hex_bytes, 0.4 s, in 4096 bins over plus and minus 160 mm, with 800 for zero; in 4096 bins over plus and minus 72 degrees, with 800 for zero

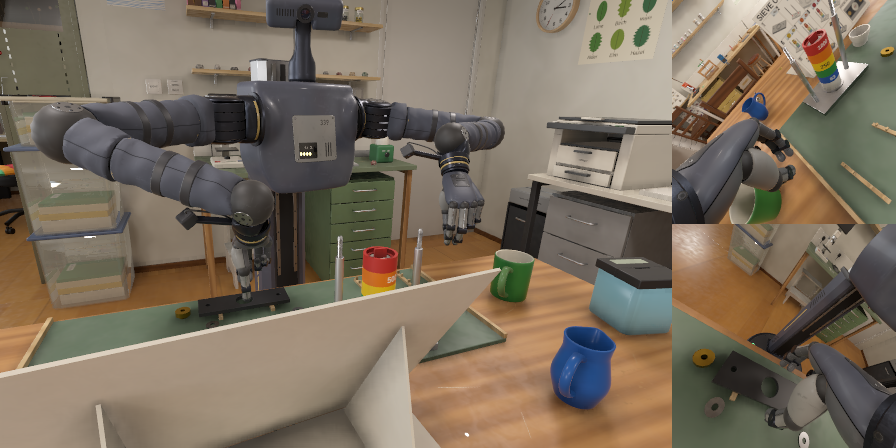R -172 352 683, 0 100 0, -25 0 97, 66, tips 15 6 124, 24 87 125, 7 88 125, -10 40 66, -22 39 59. L 249 271 764, 0 100 0, -4 0 100, 11, tips 15 -34 124, 24 -60 126, 6 -60 126, -10 -40 66, -21 -39 59. Base. Camera 411, 1 31 95, 100 -2 0

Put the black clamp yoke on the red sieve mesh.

83482787E8007FD7814F6800800800800800800800800800800800800800800800800800800800800800E2E800800800800800800800800800800800800800800800800800800
